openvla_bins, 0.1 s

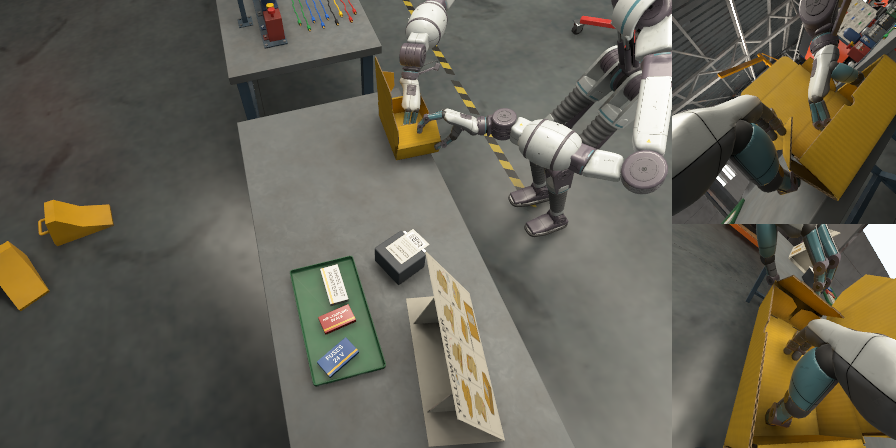R 283 -401 1899, -5 58 81, -10 80 -58, 102, tips 20 -4 152, 29 120 154, 6 118 154. L 340 -315 1740, -68 48 55, 71 61 35, 75, tips 22 -11 153, 30 -105 154, 6 -106 154. Base. Camera 2149, -8 -58 -81

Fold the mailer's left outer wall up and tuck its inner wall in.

128 128 128 128 128 128 211 128 128 128 128 128 128 128 128 128 126 127 131 120 144 127 157 128 128 128 128 128 128 128 128 128 128 128 128
